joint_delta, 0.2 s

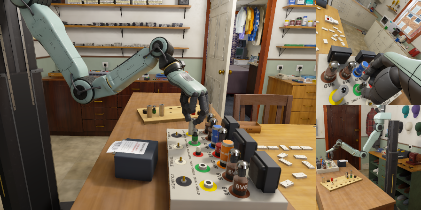R joints -10 24 101 -20 -90 26, 709 60 141, 5 -2 -100, 93 -38 5, 18, tips 19 38 148, 32 74 150, 8 74 150, -14 52 68. Torso joints 720. Base. Camera 863 -609 388, -38 88 -29, 92 40 1

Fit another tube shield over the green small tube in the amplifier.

R481470574536473440517t500491501i499508500m500509500r500499506 B500500500
